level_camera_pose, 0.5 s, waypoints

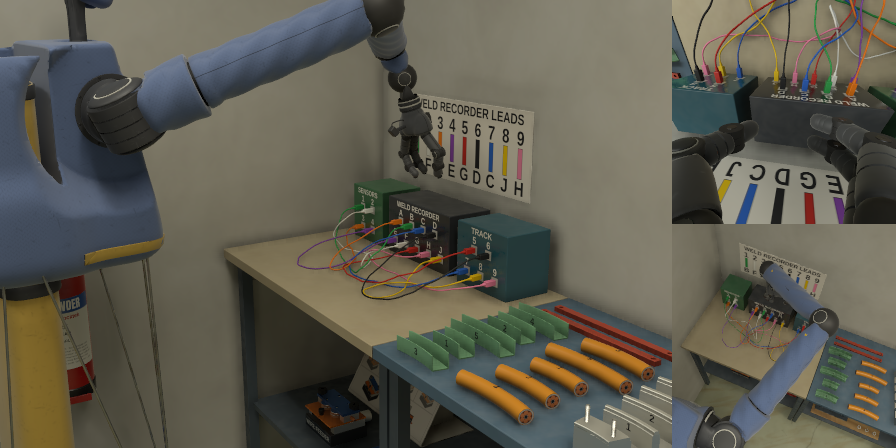R 242 461 2232, 27 96 3, -48 11 87, 64, tips 0 -44 170, 15 42 172, -15 42 172. Base. Camera 739, 0 26 97, 100 2 0
R561615808527596503452511587064t500500500i500500500m500500500 B500500500

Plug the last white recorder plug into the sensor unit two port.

done
